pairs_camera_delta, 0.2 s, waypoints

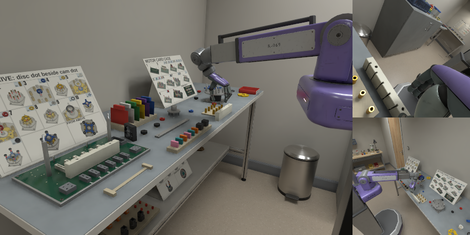R 215 -92 1218, -4 95 32, 99 9 -14, 42, tips 15 19 122, 21 76 123, 4 76 123, -13 76 119, -27 78 107. Base. Camera 394, 2 -95 -32

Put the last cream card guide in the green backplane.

position x=+30 y=+0 z=+34 rotation rx=-0.5 ry=+10.8 rz=+3.1 grip=+1 thumb thumb_x=+0 thumb_y=+0 thumb_z=+0 index index_x=+0 index_y=+0 index_z=+0 middle middle_x=+0 middle_y=+1 middle_z=+0 ring ring_x=+0 ring_y=+0 ring_z=+0 little little_x=+0 little_y=+0 little_z=+0
